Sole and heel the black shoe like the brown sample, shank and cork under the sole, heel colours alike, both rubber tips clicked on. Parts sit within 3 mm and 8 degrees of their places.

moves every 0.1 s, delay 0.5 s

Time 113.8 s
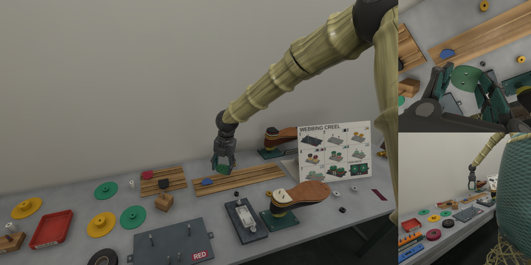C534 R531644395500600501593501464057e580499327

R543489476500482499500e547499469
R539492477500483499500
R536496479499485499500
R528500484499488499500
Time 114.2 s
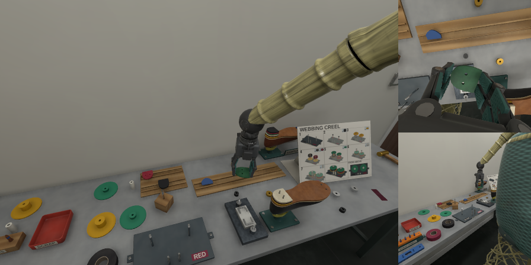C534 R550638384499600500600501492057e601496315

R521502489499491499500
R513502494500495499500
R507501496500497500500
R503500498
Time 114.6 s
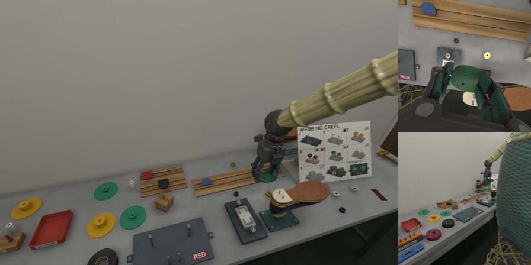C534 R567635374499600500598501517057e620496302

Re503502499
hold
R499500500
hold
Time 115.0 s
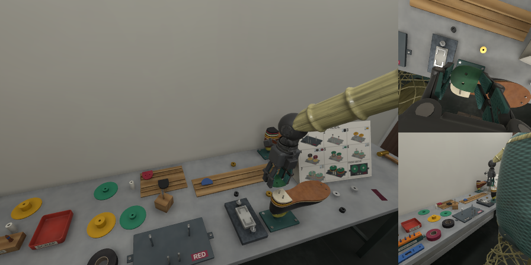C534 R573635370500600500596500527057e626498298

hold
hold
hold
hold
R500500496
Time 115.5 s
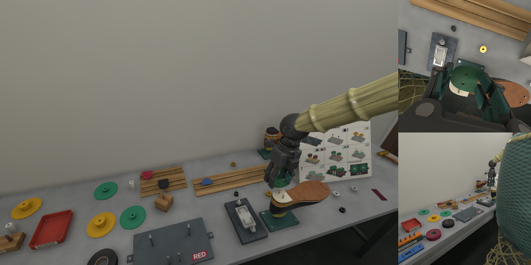C534 R574635370500600500596500527057e627498297

R501501493
R503501487
R505502483e505497490
R505504482e505498491
R504506485e504499494
R502507490e501500498
R501506495e499501502
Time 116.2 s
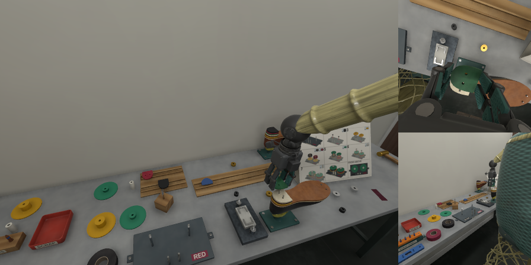C534 R574636367500600500596501527057e627497296

R500505498e499501503
R499503500e499501503
Re499501501
hold
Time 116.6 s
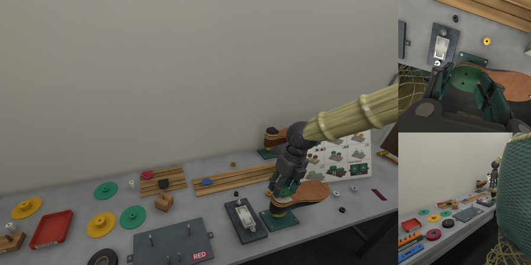C534 R576639360500600500596500527057e629497293

hold
hold
hold
hold
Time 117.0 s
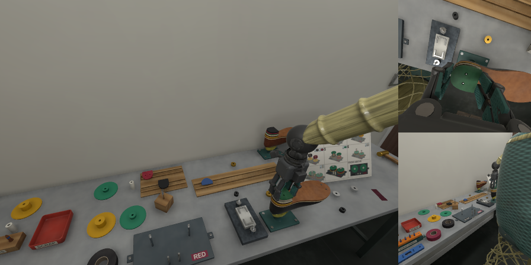C534 R576640360500600500596500527057e628497294

R499500500
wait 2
R499501500
R499503500
R499505500
R499505500
R499505500
R499504500
hold
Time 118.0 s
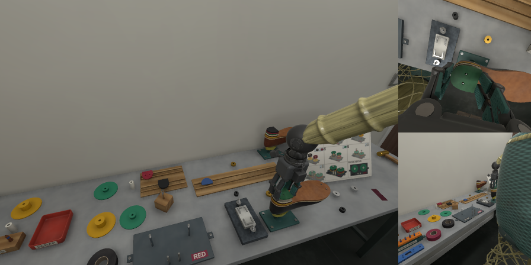C534 R576640360500600500596500527057e628497294

R499500500500500500510
R499500500500500500508
hold
hold
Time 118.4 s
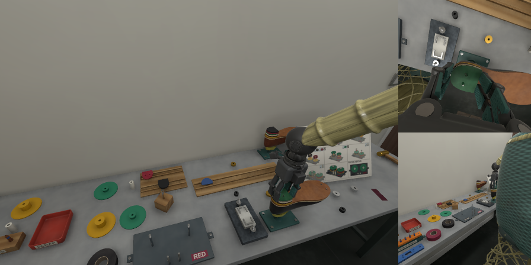C534 R576642360500600500596500527057e627497296

hold
hold
R499497500
R499493500e503498495
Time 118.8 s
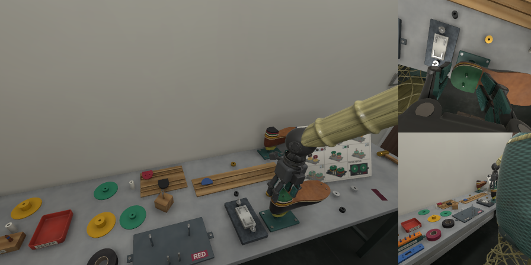C534 R576643360500600500596500527065e627497296

R497487501e504497493
R493483502500498500500e502496493
R484483506500495500500e496496500
R474486511500492500500e489498509
R463493516500489500500e481501521
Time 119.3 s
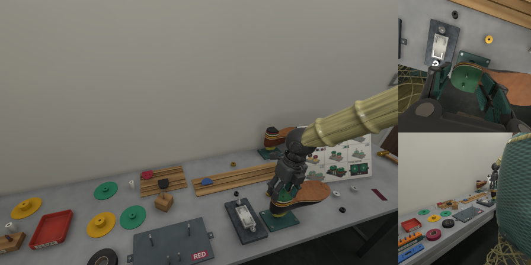C534 R576642360500600500596500527065e628497295

R455500518500487500500e476505530
R452504520500485500500e473507534
R451506521500485500500e471509535
R451509520501485501500e471512535
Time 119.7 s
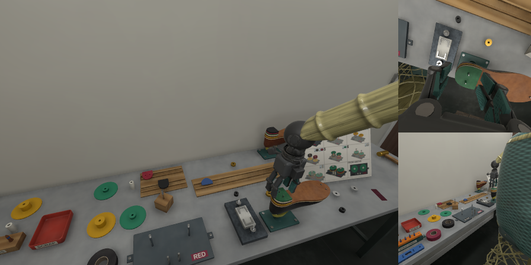C534 R571635362500600500595500532065e626496295

R451510520501485501500e471513534
R451511520500485501500e469515533
R451511520500485501500e468516532
R451511520501484500500e468518531
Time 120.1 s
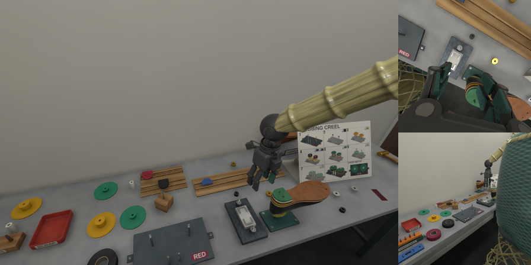C534 R552635370501600499586500550065e614498309

R452510520501485500500
R451511520501485501500
R451511521501485501500
R451511521500485501500e468524525
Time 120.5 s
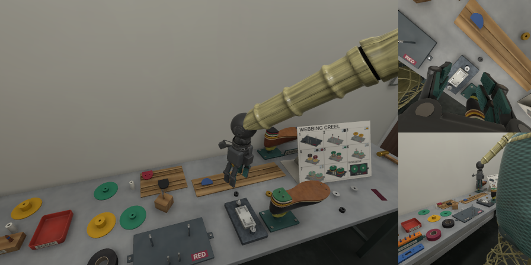C534 R531640379500600499573500569065e600504324

R451511521500485501500e469526524
R452511521501485501500e467525522
R451510520501485500500e465525520
R452510520501485500500e465526518
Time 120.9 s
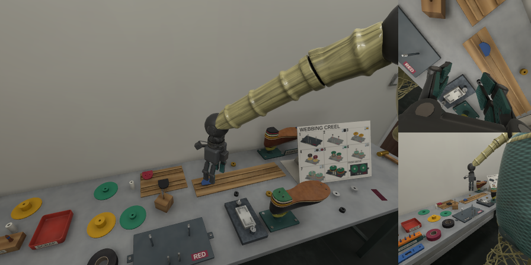C534 R510644388500600500555500583065e585512336

R451511520501485501500e464527517
R452511521501485501500e464528516
R453511520501485500500e463529514
R452512520501485500500e461531512
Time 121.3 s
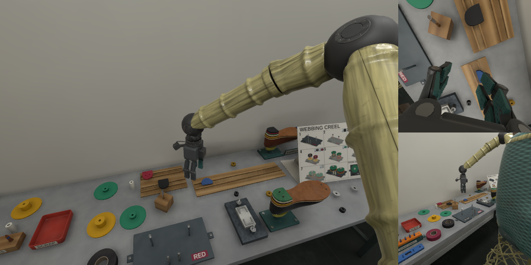C534 R486649397500600499532501595065e571524346

R453513520501485500500e461532509
R454515520501486501500
R457518519501487501500
R461520517501487500500
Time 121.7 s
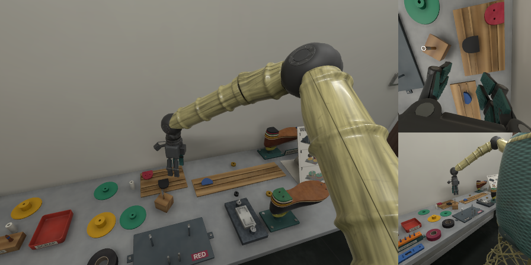C534 R468654405500600499513501599065e554537353

R465520515501489500500
R473517512501492500500
R480513509501494501500e482523500
R488508506502496501500
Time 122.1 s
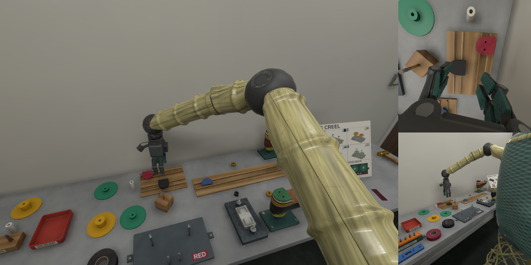C534 R448659414500600499491501600065e537551357

R494505504501497500500
R497501502
hold
hold
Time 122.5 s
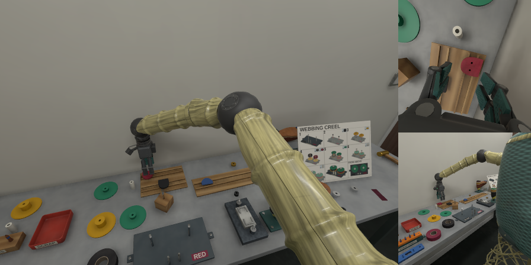C534 R434667419501600499476501597065e524564357

R501500500
hold
hold
hold
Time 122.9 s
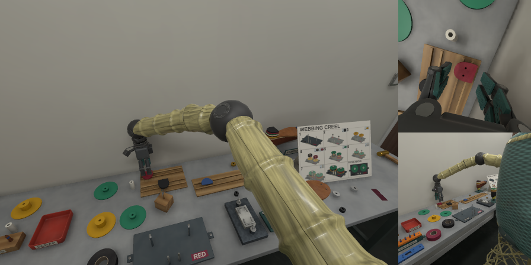C534 R431669421500600499472501596065e522566357

R500503500
R500508500
R500514500
R501517500
R501517500501500500500
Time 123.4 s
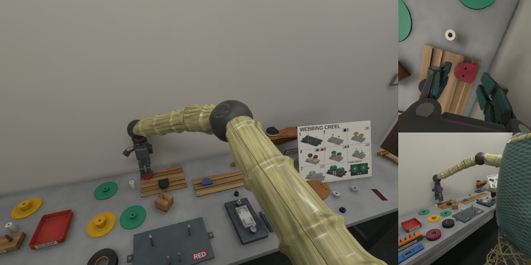C534 R431669421500600500473500596065e522566357

R501515501
R500511500
R500506500
hold
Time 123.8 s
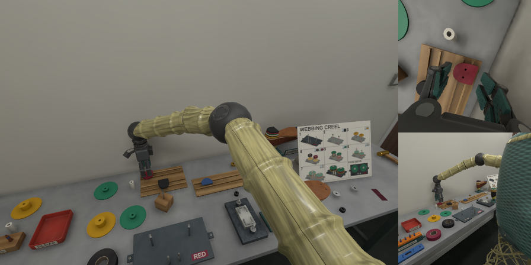C534 R431673421500600499473501596065e521569357

hold
R500500500500500500483
R500500500
hold
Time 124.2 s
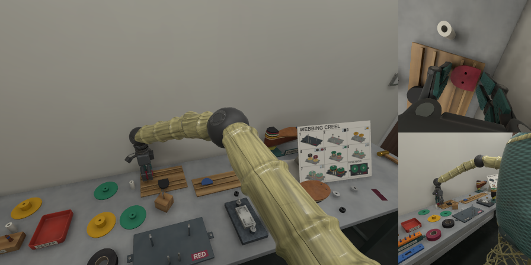C534 R431679421500600500472500596065e520572357

hold
hold
R500498500
R500495500
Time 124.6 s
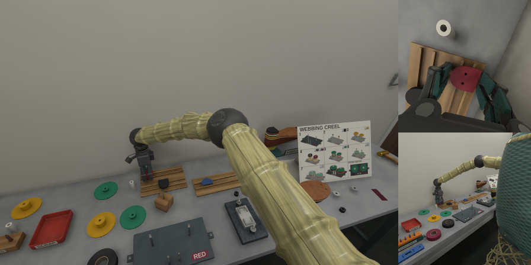C534 R431680421500600500473500596058e520572357

R500491500
R500488500e504496501
R500486500
R500486500
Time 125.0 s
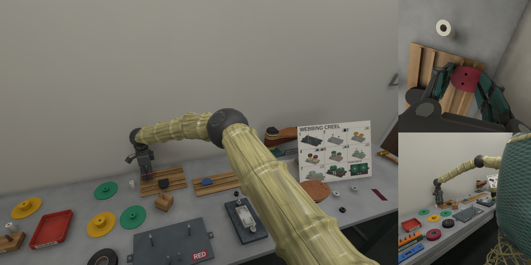C534 R431679421500600500473500596056e520572357

R500488499
R500492499
R500496500
hold
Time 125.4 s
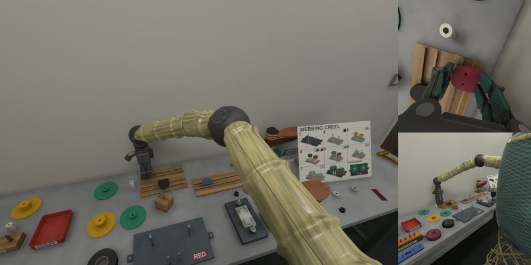C534 R431675421500600500473500596056e522570357

hold
R499500499
hold
hold
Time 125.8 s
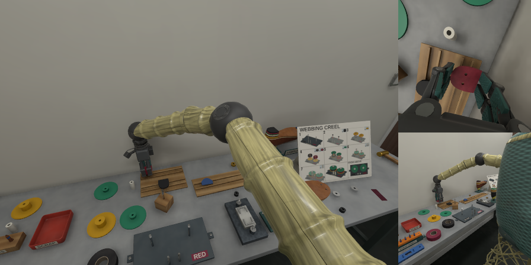C534 R432671421500600500473500596056e522567357

R505496498500502500500
R511491496500504500500
R520484493500506500500
R528478490499508500500
R536474487499511501500e539466500
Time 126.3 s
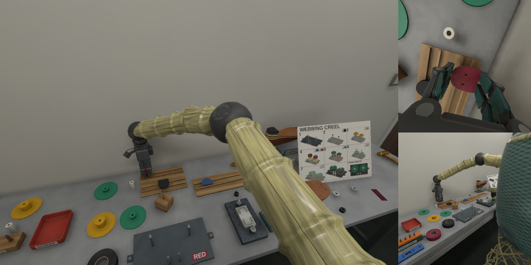C534 R431671421500600500473500596056e522567357

R543474485499513500500e543463497
R547477484499515500500e543462494
R548481483499516500500e542466493
R549485482499516500500e542468491
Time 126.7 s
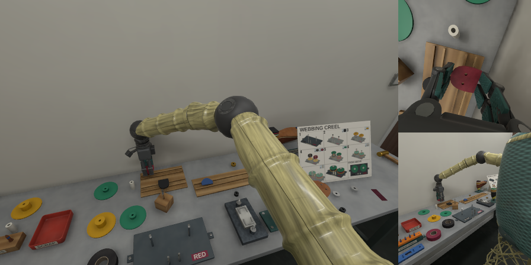C534 R437667419500600501479499598056e530557357

R551488482499516499500e540470489
R551488482499516499500e540472487
R551489482499516500500e539473485
R551489482499516500500e538473483
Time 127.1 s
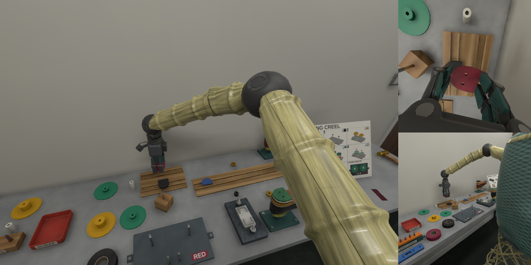C534 R456657412499600501500499600056e549541355

R551489482499516499500e538475482
R551489481499516499500e537476480
R551489482500516500500e536476478
R551488482500516500500e536478477
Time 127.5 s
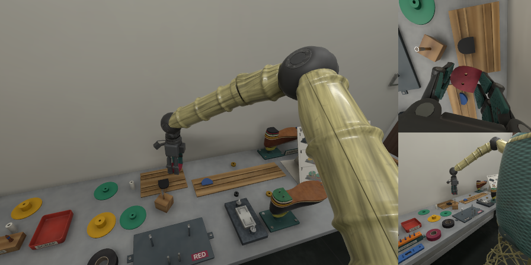C534 R477651404499600500523500597056e566528349

R551488481499516499500e535480476
R551489481499516499500e534481474
R551490482499516499500e533482473
R551489482499516499500e534483471
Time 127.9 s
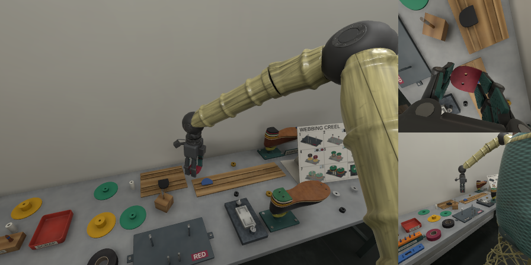C534 R500647396499600500546500589056e583517340

R551489482499516499500e533484470
R552489482500517500500e533484468
R552489482500517500500e533486467
R551490482499516499500e531488467
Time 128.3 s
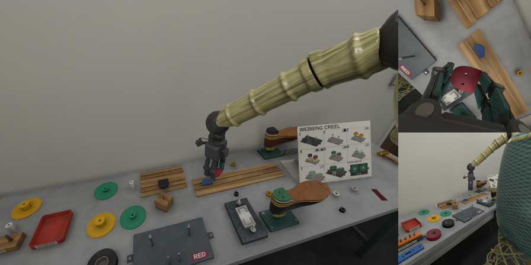C534 R521642388499600501566500575056e598509329

R549492482499515499500e528491468
R545495484499514499500e525493470
R540498486500513499500e521495474
R532501488500511499500e516497481
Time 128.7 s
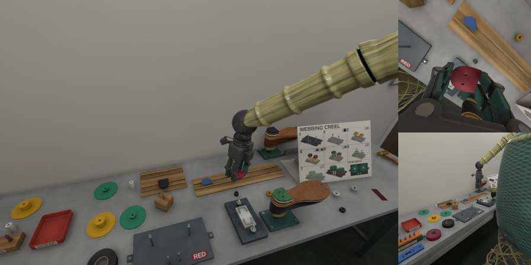C534 R544638380499600501582500557056e613502315

R524502492499508499500
R516502495499505499500
R509501497
hold
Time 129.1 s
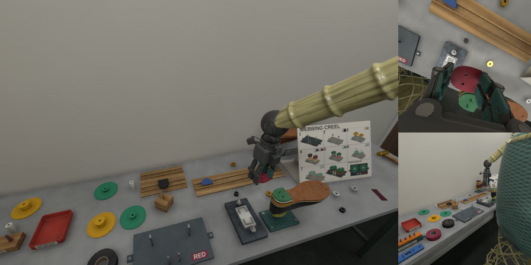C534 R564635373499600500593501537056e624499302

hold
hold
hold
hold
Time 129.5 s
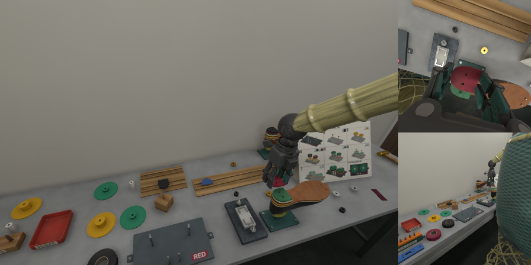C534 R574636370500600500596500527056e628499297

hold
hold
R500500500500501500500
hold
